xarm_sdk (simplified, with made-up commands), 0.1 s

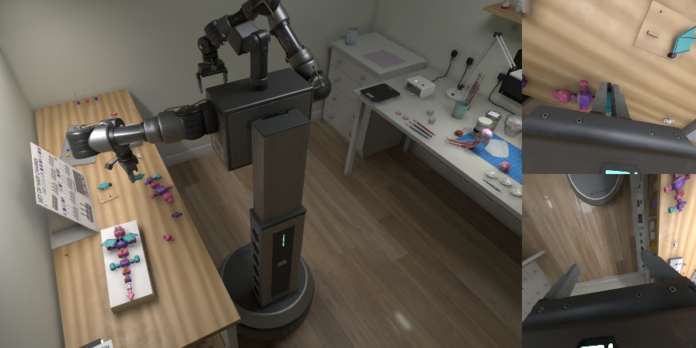R 455 34 417, 0 0 -100, 0 100 0, 110. L 368 499 109, 0 0 -100, 98 20 0, 9. Base. Camera -1025 538 1299, 66 -33 -68, -45 -89 0
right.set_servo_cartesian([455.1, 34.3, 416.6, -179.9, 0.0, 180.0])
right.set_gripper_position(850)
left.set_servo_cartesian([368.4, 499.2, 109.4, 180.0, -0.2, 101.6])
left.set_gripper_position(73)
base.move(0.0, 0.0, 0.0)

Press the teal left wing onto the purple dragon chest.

right.set_servo_cartesian([455.8, 34.3, 416.8, -180.0, 0.0, 180.0])
left.set_servo_cartesian([354.7, 446.9, 105.9, 180.0, -0.2, 103.2])
left.set_gripper_position(0)
